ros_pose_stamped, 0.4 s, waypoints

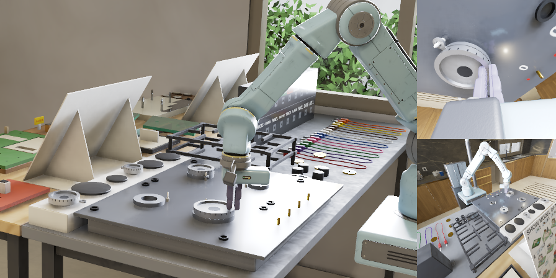R 444 326 79, 1 1 -100, -87 -50 -2, 4. Base. Camera -148 1700 585, 42 -88 -23, -90 -44 5
pose: {position: {x: 0.4437, y: 0.3261, z: 0.0786}, orientation: {x: -0.866, y: 0.500, z: -0.001, w: 0.008}}
gripper: {position: 0.0045}
base: {forward: 0.0000, left: 0.0000, turn_left: 0.000}

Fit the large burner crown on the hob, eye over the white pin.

pose: {position: {x: 0.4437, y: 0.3261, z: 0.0776}, orientation: {x: -0.866, y: 0.500, z: -0.002, w: 0.009}}
gripper: {position: 0.0165}
